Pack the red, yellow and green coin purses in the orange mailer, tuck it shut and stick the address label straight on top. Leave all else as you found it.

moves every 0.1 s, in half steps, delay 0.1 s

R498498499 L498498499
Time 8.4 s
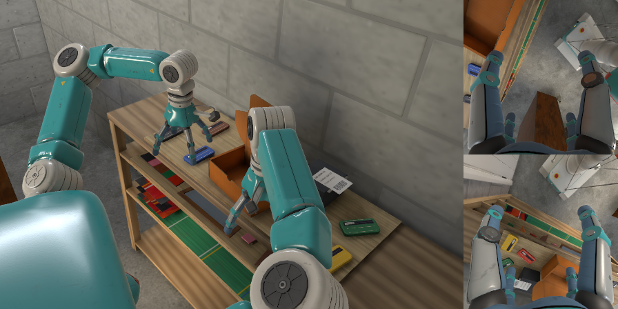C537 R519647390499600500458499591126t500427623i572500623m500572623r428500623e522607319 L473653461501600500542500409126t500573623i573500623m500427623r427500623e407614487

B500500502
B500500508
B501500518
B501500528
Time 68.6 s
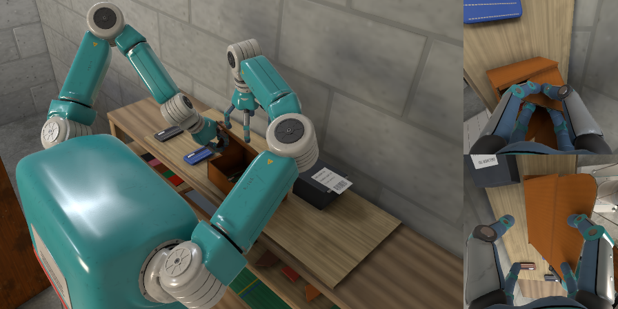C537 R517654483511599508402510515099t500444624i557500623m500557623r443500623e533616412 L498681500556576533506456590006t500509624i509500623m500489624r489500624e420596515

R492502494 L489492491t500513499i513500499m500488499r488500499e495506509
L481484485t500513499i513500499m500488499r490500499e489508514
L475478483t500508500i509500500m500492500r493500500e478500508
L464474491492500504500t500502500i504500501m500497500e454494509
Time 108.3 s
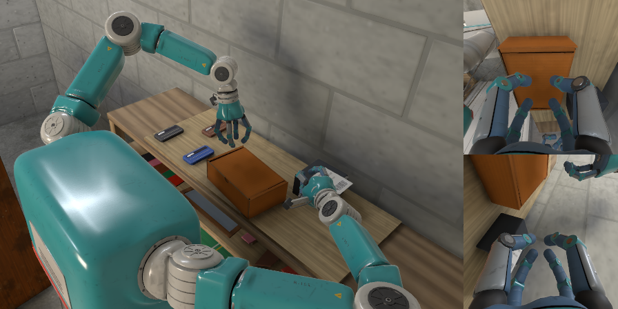C537 R558676453492530595557423529022t500482623i517500623m500517623r483500623e560636333 L507676498516597482520515597040t500527623i527500623m500473623r474500623e429606520

R538496482490538515500e480422512
R540502479487542516500e482432516
R545512482487542513500e488452521
R549524491488536511500e498478524
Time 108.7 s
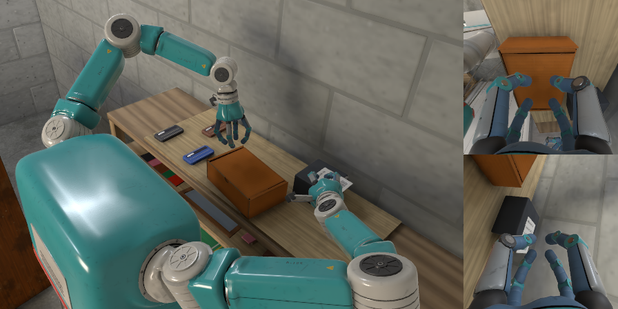C537 R566676449513535593570431517023t500482623i518500623m500518623r482500623e556625335 L507675498516597482520515597040t500527623i527500623m500473623r474500623e429605520

R544538500491526508500e511510524
R535546510496512505500e522540520
R523542513499504502500e521544515
R515530510e515536510
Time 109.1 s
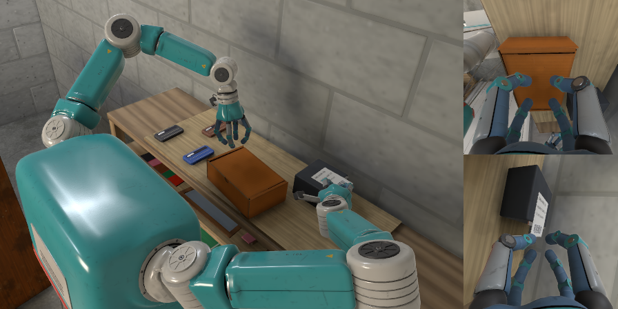C537 R576684449528542586576436507023t500482623i518500623m500518623r482500623e558626339 L507675498516597482520515597040t500527623i527500623m500473623r474500623e429605520

R506514505
hold
hold
R500498503 L498498499
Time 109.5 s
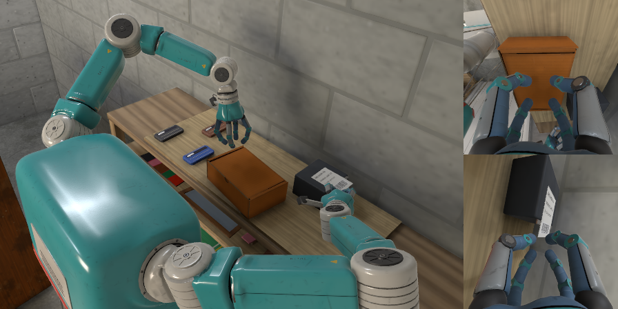C537 R578689451528542586576436507023t500482623i518500623m500518623r482500623e560631341 L507675498516597482520515597040t500527623i527500623m500473623r474500623e429605520

R503504505
R505510509
R507514511e508524512
R508516512e509528508
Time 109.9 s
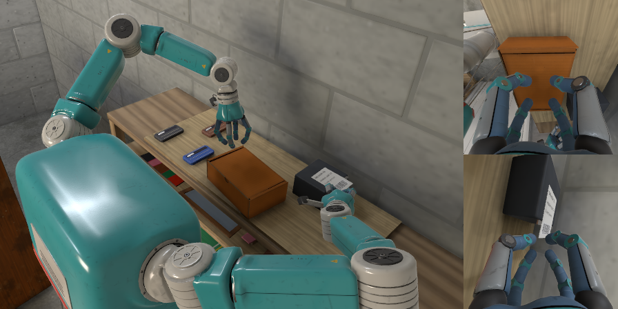C537 R579690452528542586576436507023t500482623i518500623m500518623r482500623e562633343 L507676498516597482520515597040t500527623i527500623m500473623r474500623e429605520

R509514515e509526515
R509508518e507518516
R509504520e506514518
R508500522
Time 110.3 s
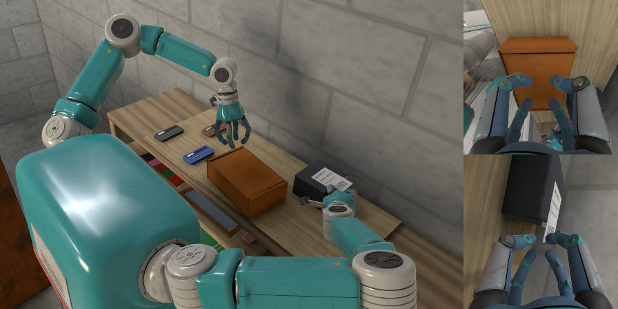C537 R581694456528542586576436506023t500482623i518500623m500518623r482500623e563638346 L507675498516597482520515597040t500527623i527500623m500473623r474500623e429605520

R508500522
R506496518
R504496511
hold
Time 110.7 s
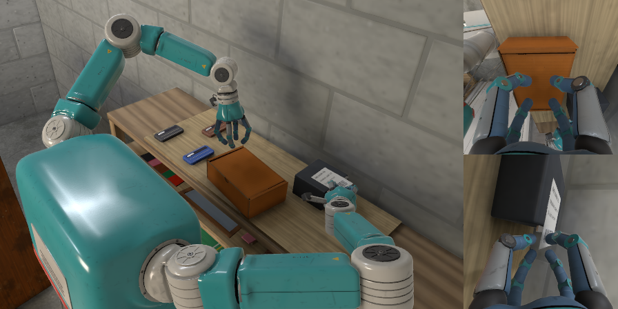C537 R583694460528542586576436507023t500482623i518500623m500518623r482500623e564638350 L507675498516597482520515597040t500527623i527500623m500473623r474500623e429605520

hold
hold
Rt500505500i496500500m500496500r505500500
hold
Rt500505500i496500500m500496500r505500500
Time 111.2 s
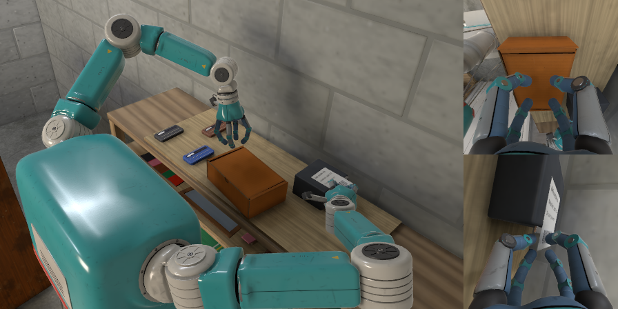C537 R583694461528542586576436507022t500483623i518500623m500518623r483500623e564638350 L507675498516597482520515597040t500527623i527500623m500473623r474500623e429605520

Rt500505500i495500500m500495500r506500500
Rt500505500r505500500
Rt500505500i495500500m500495500r506500500
Rt500505500i495500500m500495500r506500500
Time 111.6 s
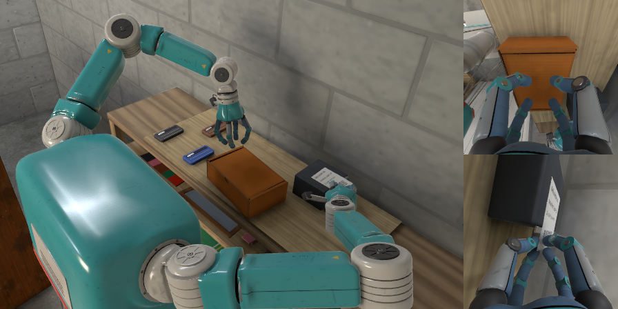C537 R583694461528542586576436507010t500490623i513500623m500512623r489500624e564638350 L507675498516597482520515597040t500527623i527500623m500473623r474500623e429605520

Rt500505500i497500500m500495500r506500500
Rt500500499i500500499m500495500r506500499
Rt500504498i494500497m500496498r506500497
Rt500508495i488500493m500490493r512500492
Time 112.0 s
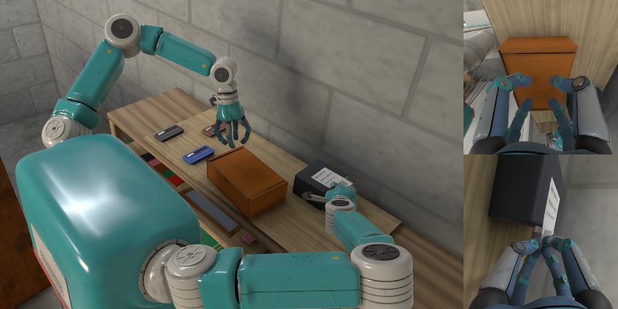C537 R583694461528542586576436506004t500492624i511500624m500509624r492500625e564638350 L507675498516597482520515597040t500527623i527500623m500473623r474500623e429605520

Rt500512493i482500490m500484489r518500488
Rt500512492i481500489m500484489r519500487
Rt500512493i482500490
R497502500m500485491
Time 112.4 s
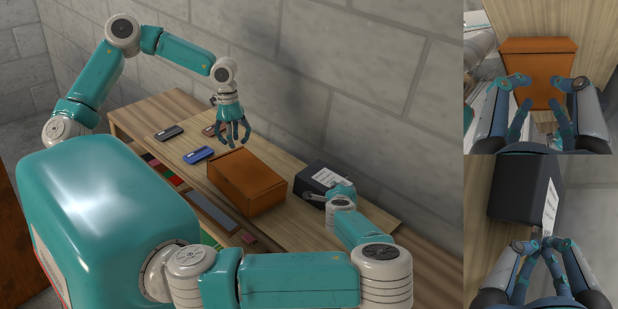C537 R583693461528542586576436506000t500494623i510500623m500507622r493500624e564638350 L507675498516597482520515597040t500527623i527500623m500473623r474500623e429605520

hold
hold
R494504501
hold
hold
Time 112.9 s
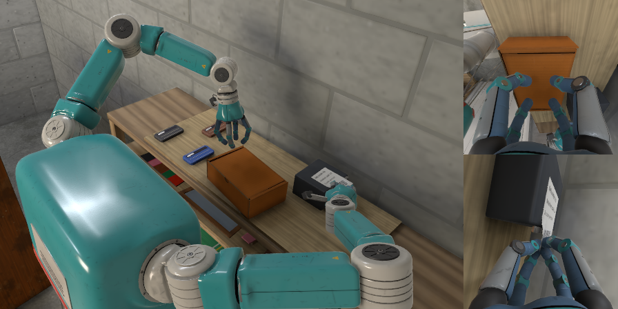C537 R583693461528541586576436506000t500494623i510500623m500507622r493500624e564639350 L507675498516597482520515597040t500527623i527500623m500473623r474500623e429605520

R496498502
R496492502r518500489
R496482505
R496472505
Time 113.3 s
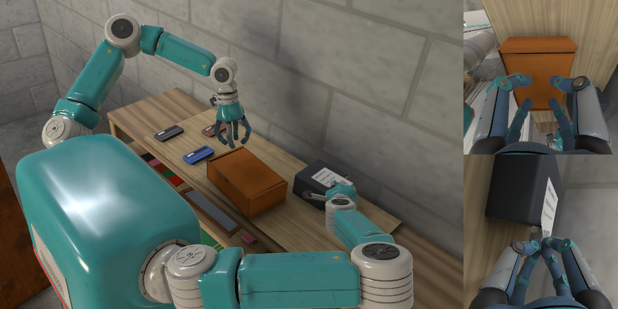C537 R583693461528542586577436506000t500494623i508500623m500506622r493500624e564637350 L507676498516597482520515597040t500527623i527500623m500473623r474500623e429605520

R498462506i485500491
R499456504500498500500t500509495i488500493m500488493r515500491
R497450507500496500500t500510494i486500491m500487491r517500489
R490448510499492502500t500509495i487500493m500488493r515500491
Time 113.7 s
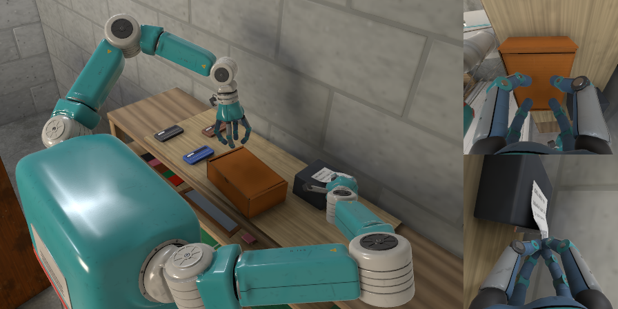C537 R583686462527542586577436507000t500494623i507500622m500507622r494500624e563632351 L507675498516597482520515597040t500527623i527500623m500473623r474500623e429605520

R469456516499478502500t500507496i490500494m500490494r513500492
R448470523496462502500
R435486527495452503500
R426494531496444505500
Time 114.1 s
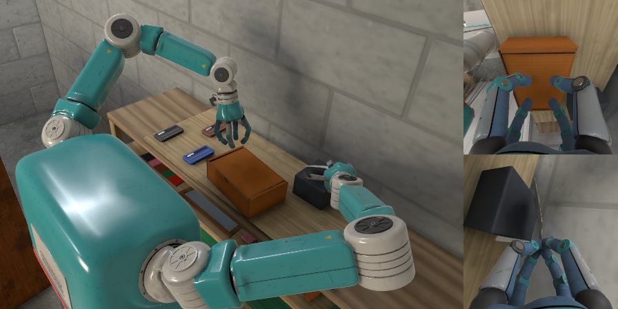C537 R577678466512544589575437520000t500494623i508500623m500507622r494500624e560624353 L507675498516597482520515597040t500527623i527500623m500473623r474500623e429605520

R422500532496442505500t500508496e504508542
R422502532496442505500
R420502533496442505500
R420500533496442505500
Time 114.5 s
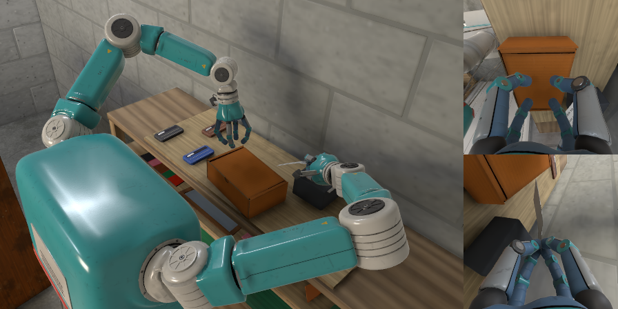C537 R560678473473546585562441552000t500494623i508500622m500507622r493500624e560624362 L507675498516597482520515597040t500527623i527500623m500473623r474500623e429605520

R420500533495442503500
R420502533496442505500
R421502534496442505500
R425502532496446505500
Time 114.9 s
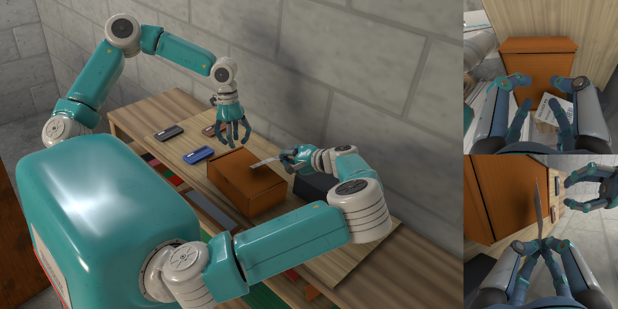C537 R539679481435547560532445577000t500494623i508500623m500507622r493500624e558630385 L507676498516597482520515597040t500527623i527500623m500473623r474500623e429605520

R439500525496458505500
R460500514497472503500i489501494
R481498505499486502500i489501494
R493496499500496500500i489501494
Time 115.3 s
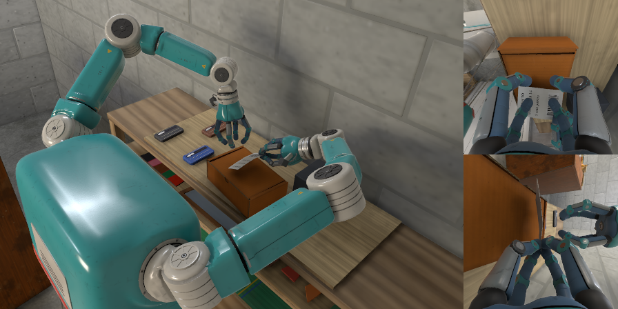C537 R529679486421546539511447584000t500494623i508500623m500507622r493500624e554634397 L507676498516597482520515597040t500527623i527500623m500473623r474500623e429605520

R498496499i489501494m499491495
Ri489501494m499491495
Ri489501493
R500500497i489501493 L500498497
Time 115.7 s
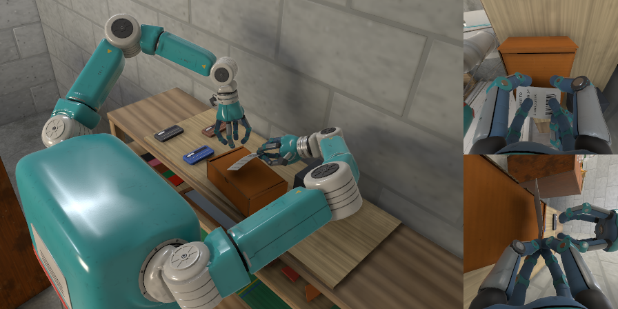C537 R528679486420546538509447585000t500494623i508500623m500507622r493500624e553634398 L507675498516597482520515597040t500527623i527500623m500473623r474500623e429605520

R503504497i489501493 L502500494
R504512495500498500500i489501494m499490495 L506500489
R504516495i489501494m499490495 L507502488
R504516495i489501494m499490495 L508504483
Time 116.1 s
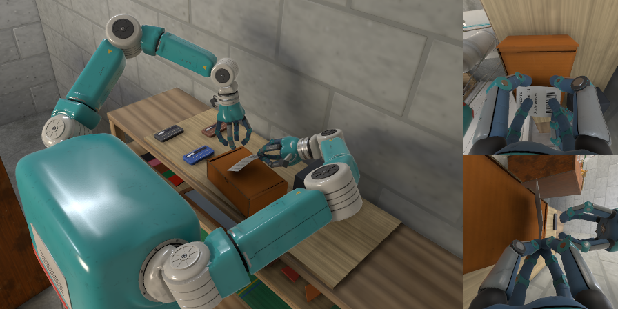C537 R528681485420546537509448585000t500494623i508500622m500507622r493500624e553635398 L508676497516597482520515597040t500527623i527500623m500473623r474500623e430605519

R503514497i489501493m499490494 L509506482
R503514497i489501493m499490494 L511506480500498500500
R503514497i489501493m499490494 L509504482
R501512498i489501494m499490494 L509504482
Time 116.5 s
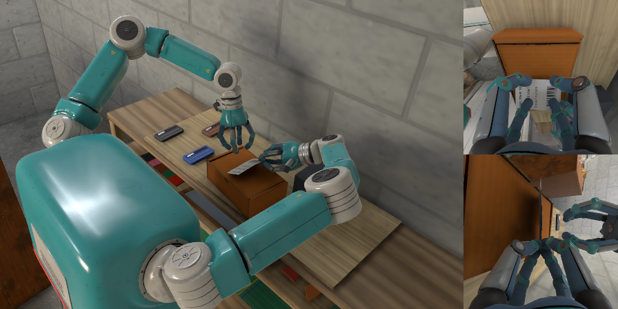C537 R529685485419546537509448585000t500494623i508500622m500507622r493500624e554638398 L510678494516597482519515597040t500527623i527500623m500473623r474500623e433606518

R500512497i489501494m499491494 L508502483
R500508497i489501494m499491494 L504502488
R500504497i489501494m499490495 L502500494
R498500499i489501494m499490495 L500498497
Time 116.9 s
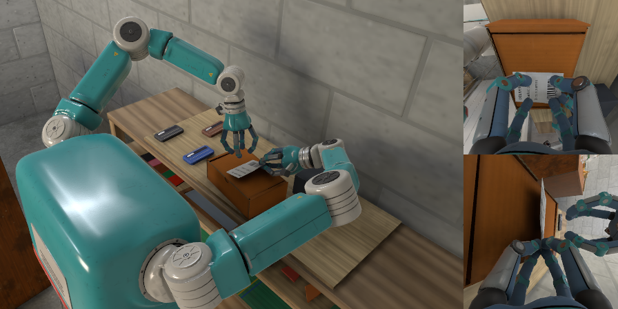C537 R530688484419546537509448585000t500494623i508500622m500507622r493500624e554640398 L512679490516597482519515597040t500527623i527500623m500473623r474500623e436606516

Ri489501494m499490495
Ri489501493m499490494
Ri489501493m499490494
Ri489501493m499490494
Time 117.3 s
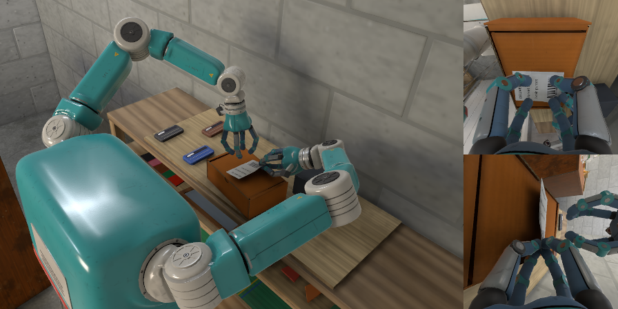C537 R530688484419546537509448585000t500494623i508500622m500507622r493500624e554640398 L512679490516597482519515597040t500527623i527500623m500473623r474500623e436606516

R499496502500496500500i489501494m499491495
R499496504500494500500i489501494m499491495
R499498504500494500500i489501494m499491495
R497498503500494500500i489501493m499491494
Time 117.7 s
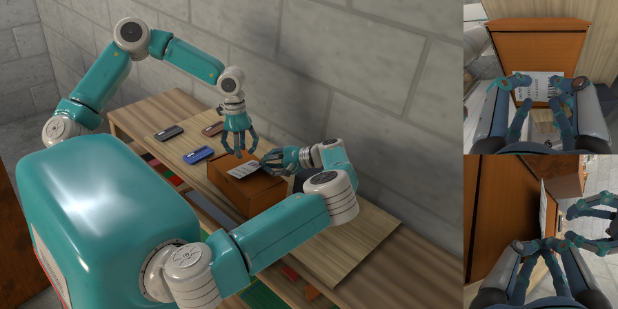C537 R530688485418546535506448585000t500494623i508500622m500507622r493500624e553641401 L512679490516597482519515597040t500527623i527500623m500473623r474500623e436606516

Ri489501493m499491494
R498496499501498498500i489502494m498491495
Ri489502494m498491495
R498496499500500500500i489502494m498491495
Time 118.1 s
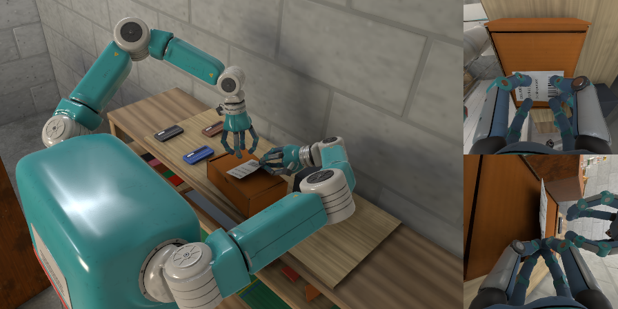C537 R530688485418546533504447585000t500494623i508500622m500507622r493500624e552642402 L512679490516597482519515597040t500527623i527500623m500473623r474500623e436606516

Ri489502494m498490495 L498500499
Ri489502494m498490495 L498506496506500505500
Ri489502494m498490495 L495512493514500509500
Ri489502493m498491494 L495522491523498513500
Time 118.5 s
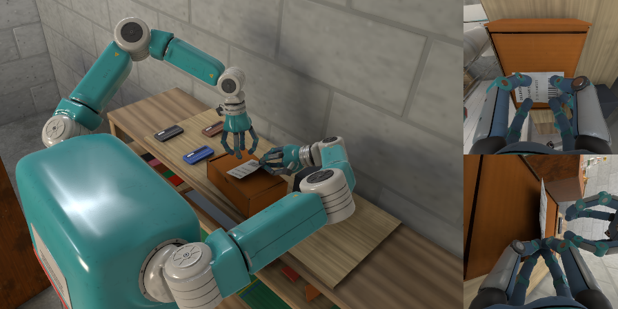C537 R530688485418546533504448585000t500494623i508500622m500507622r493500624e552642402 L512680490515598484519514597040t500527623i527500623m500473623r474500623e437606515

Ri489502493m498491494 L494530488528498520500
Ri489502493m498491494 L496532489525500517500
Ri489502494m498491495 L496528492517500511500
Ri489502494m498491495 L495522496
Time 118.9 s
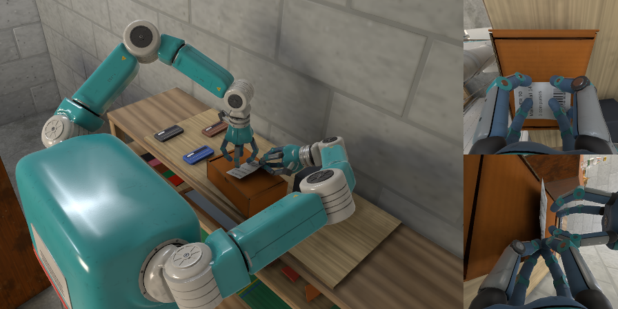C537 R530688485418546533504448585000t500494623i508500622m500507622r493500624e552642402 L511687489502600503517497598040t500527623i527500623m500473623r474500623e447604505

Ri489502493m498491495 L497518500
Ri489502493m498491495 L497514500
R500498500i489502493m498491495 L498512499502500501500
Ri489502494m498491495 Lr499500501
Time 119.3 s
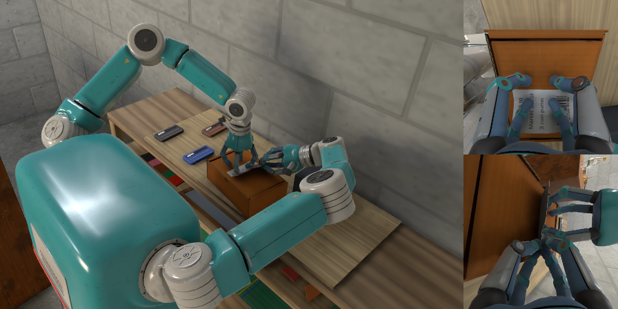C537 R530688485418546533504447585000t500494623i508500622m500507622r493500623e552642402 L511690488502600504517495598040t500527623i527500623m500474622r474500622e448605505

Ri489502494m498491495
Ri489502494m498491495 Lm500498502r498500502
Ri489502493m498491495
Rt500506497i491502496m498493497r510500495 Lr497500502
